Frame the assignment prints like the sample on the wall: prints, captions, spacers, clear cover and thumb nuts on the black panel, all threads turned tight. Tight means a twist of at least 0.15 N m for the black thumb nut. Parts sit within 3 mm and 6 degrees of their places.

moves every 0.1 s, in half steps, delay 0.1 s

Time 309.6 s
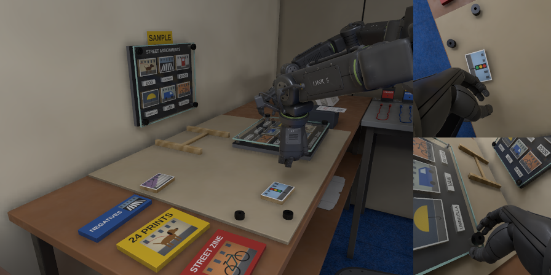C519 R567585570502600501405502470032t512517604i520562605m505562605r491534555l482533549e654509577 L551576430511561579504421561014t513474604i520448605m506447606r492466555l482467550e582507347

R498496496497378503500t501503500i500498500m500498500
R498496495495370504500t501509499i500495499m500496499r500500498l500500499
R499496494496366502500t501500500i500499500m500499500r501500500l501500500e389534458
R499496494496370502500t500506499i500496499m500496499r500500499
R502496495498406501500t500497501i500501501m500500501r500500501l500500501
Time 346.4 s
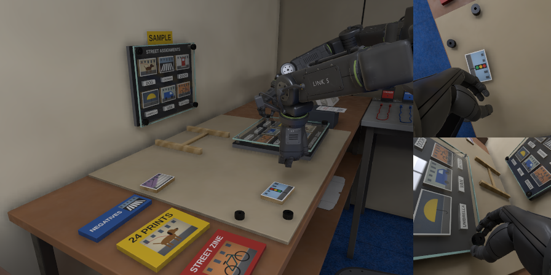C519 R567587569500600500408501461025t512520604i520558605m505558605r492534554l482533548e654510577 L551576430511561579504421561014t513474604i520448605m506447606r492466555l482467550e582508347

Rr500500502l500500501
R500498500l500500502
Rt501501500i500498500m500498500
Rt501504500i500496500m500496500
Rm500496500
Ri500496500m500496500
Rt500503500m500497500
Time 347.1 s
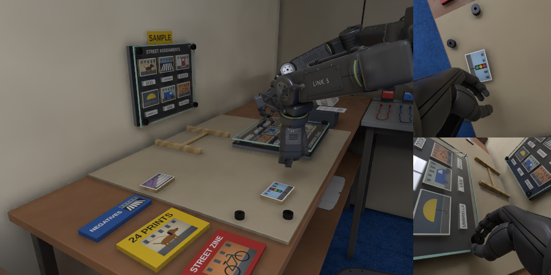C519 R567586569500600500408500461017t513524604i521554605m505554605r492534555l482533550e654510577 L551576430511561579504421561014t513474604i520448605m506447606r492466555l482467550e582508347

hold
Rt500504499i499498499m500498499
Rt501515495i498493498m500493497r500500498l500500498
Rt503525490i498488496m500488495
Rt503526489i498487495m500488494r500500497l501500498
R502498499500502500500t503526489i498486495m500487494l501501498
R501498497500512500500r500500498
R501498497500524500500t503525489m499487494r500500498l500500498
R503498497500540500500t503521492i498489496m499489495r500500498l500500498
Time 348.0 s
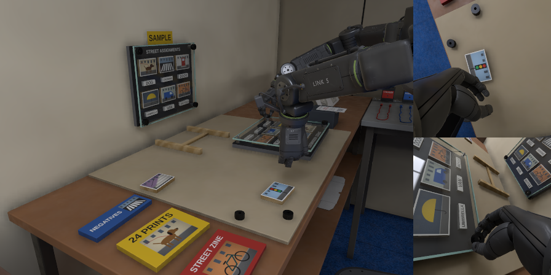C519 R567587569501600500406501466013t512526604i520552605m506552605r492534552l482534547e654509577 L551576430511561579504421561014t513474604i520448605m506447606r492466555l482467550e582508347

R504498498500554500500t503517495i498492498m499492497r500500498
R502498499500562500500t504513496i498494498m500493497r500500498l500500498e504488500 Le500500500
R501498497498566501500t505511497m499493498r500500498
R501500497498568501500t506510498i499495499m499494498r500501498l500501498
R502498499499570503500t508511497m499492497
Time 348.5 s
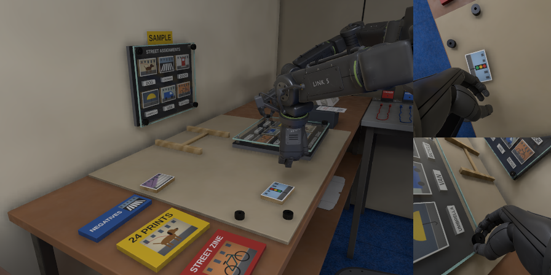C519 R567587569501600499400501505014t510526604i520551605m505554605r492534549l482534544e655507578 L551576430511561579504421561014t513474604i520448605m506447606r492466555l482467550e582508347

R501498502501572502500t506513496i499495499m500491496
R501498502501574502500m500490496r500501499
R502498504501574502500
R502498504501570502500i499497499
R502498504501552502500t505511496m499490496r499501499e471504493
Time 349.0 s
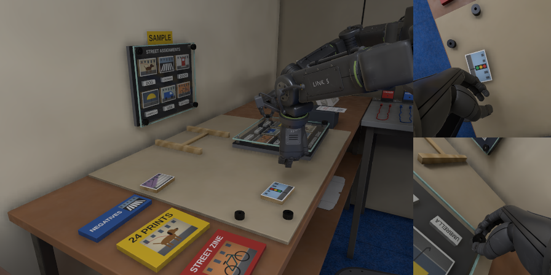C519 R567586568500600499415501552013t512526604i520550605m506555606r492535547l482535543e653510577 L551576429511561579504421561014t513474604i520448605m506447606r492466555l482467550e582508347

hold
hold
Rt506514496m499489496
Rt507516495i499496499m499488495
Rt507517495
Rt504508498i499498499m499494498
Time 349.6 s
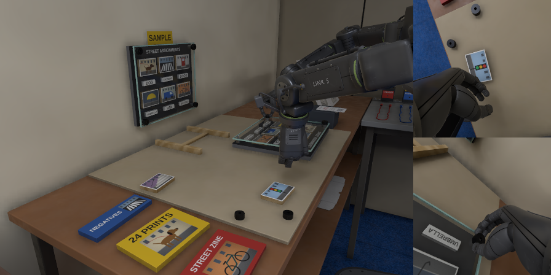C519 R567586569499600500422500562016t511525604i520551605m505555606r491536547l482535543e651510577 L551576430511561579504421561014t513474604i520448605m506447606r492466555l482467550e582507347

Rt500499500i499500500m500501500
Ri500501500
Rt500498500i500502500m501502500
Rt500498500i500502500m500502500
Rt500497500i500503500m500503500
Ri499503500m500503500
hold
Ri500502500r500500501
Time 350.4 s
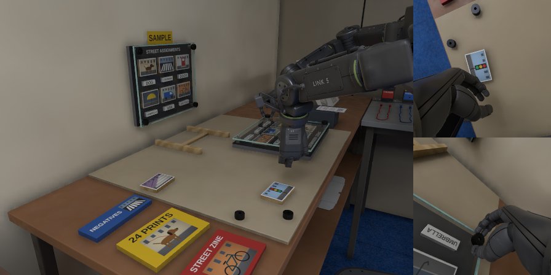C519 R567586569500600500422500563024t511521604i520556605m506559606r491536547l482535543e651510577 L551576430511561579504421561014t513474604i520448605m506447606r492466555l482467550e582507347

Rt501499500i500503500l501498502
R502498499500478500500t502496500i500505500m500503499r500498505l500499504
R504494498499440498500i500505500r500499503l500499503
R504492500499408498500r500498504
R504494500500394500500r501498503l500500501
R501494502499398503500l500500501
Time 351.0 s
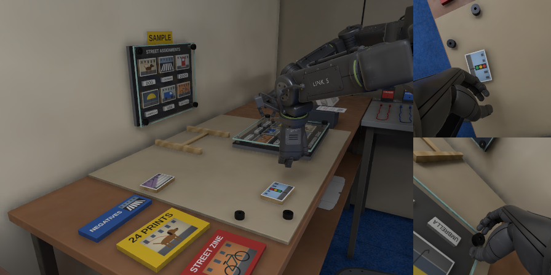C519 R567586569502600499406502534032t512517604i520561605m506562605r491534552l482533546e655509578 L551576430511561579504421561014t513474604i520448605m506447606r492466555l482467550e582507347

R499494503500410504500r500500502
R497494503500418504500r500501502l501500503
R497494503502422504500
R499496503501414502500r500501501
R500496500499400503500
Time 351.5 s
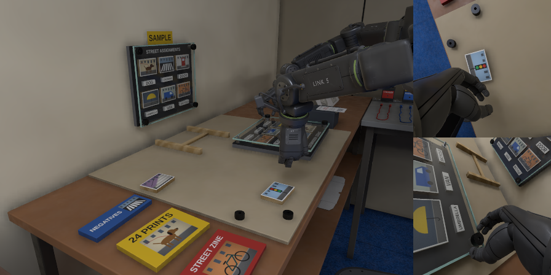C519 R567586570502600501404502473032t512517604i520562605m506562605r492533555l482533549e654509578 L551576430511561579504421561014t513474604i520448605m506447606r492466555l482467550e582507347

R500496496497384503500i500499500m499499500e438534484
R499496494497374503500t501507499i500496499m499497499
R498496495497370503500t500501500i500498500m500499500
R498496495496368502500t500504500i500498500m500499500
R500496496496390502500t501513497i499494499m500494499r500500498l500500499
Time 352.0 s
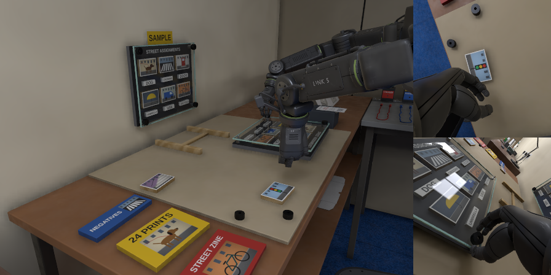C519 R567586570501600501453501412027t513520604i520559605m505561604r492534555l482533550e639516572 L551576430511561579504421561014t513474604i520448605m506447606r492466555l482467550e582507347

R502496495497430499500t500500501i500500501m500500501r499500500l500499500
Rt501509498i499495499m500495499r500500499l500500499
R505498496502488499500t499495501i500503501m500501501r500500501l500500501
Rt499495501
Rt499494501
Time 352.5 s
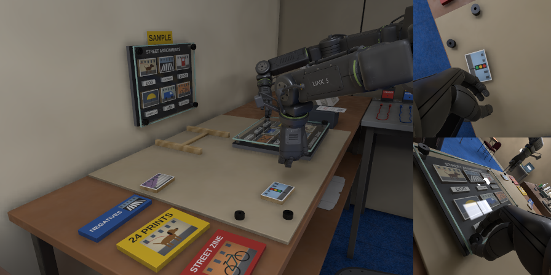C519 R567585569500600500491500400022t513522604i519556605m505557605r492534555l482533550e631518568 L551576430511561579504421561014t513474604i520448605m506447606r492466555l482467550e582507347

Rt500497500
R503502501t500501500
R503506501t500505500i500496500m500497500
Rt500506500i500494500m500495500
Rt500506500i500494500
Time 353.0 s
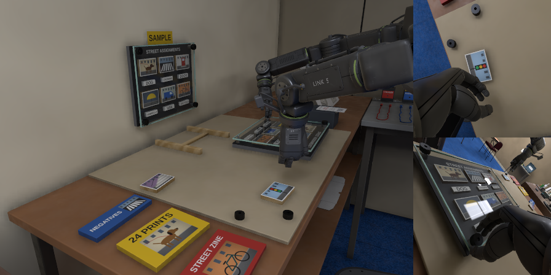C519 R567586569500600500491500400023t512521605i519557606m505557605r492534555l482533550e631518568 L551576430511561579504421561014t513474604i520448605m506447606r492466555l482467550e582507347

Rt500503499i500498499m500499499
Rt501512497i500495498m500496498r500500499l500500499
Rt502522492i499490496m500491496r500500497l500500498
R504498498500502500500t503528488i498486495m499488495
R503498497500512500500l501500498
R503498497500524500500t505527488i498486495m499488495r500500498l501501498
